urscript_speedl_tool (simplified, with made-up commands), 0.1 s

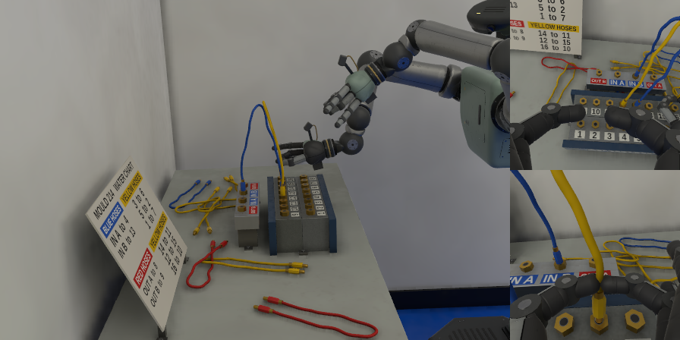R 45 547 1843, -98 21 1, 1 0 100, 0, tips 0 -4 130, 23 77 145, 0 13 129, -23 77 145. L 169 345 1604, -82 58 1, 1 -1 100, 17, tips 0 18 129, 23 -101 131, 0 -16 131, -23 -102 129. Base. Camera 726, -2 30 95, 100 5 0

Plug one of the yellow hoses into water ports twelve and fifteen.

right: speedl(in_tool([-0.021, -0.003, 0.020, 0.00, 0.00, 0.00]), a=5)
right: rq_move(255)
right: set_thumb([0.000, 0.000, 0.000])
right: set_index([0.000, 0.000, 0.000])
right: set_middle([0.000, 0.000, 0.000])
right: set_ring([0.000, 0.000, 0.000])
left: speedl(in_tool([0.000, 0.000, 0.000, 0.00, 0.00, 0.00]), a=5)
left: rq_move(221)
left: set_thumb([0.000, 0.000, 0.000])
left: set_index([0.000, 0.000, 0.000])
left: set_middle([0.000, 0.000, 0.000])
left: set_ring([0.000, 0.000, 0.000])
set_base([0.000, 0.000, 0.00])
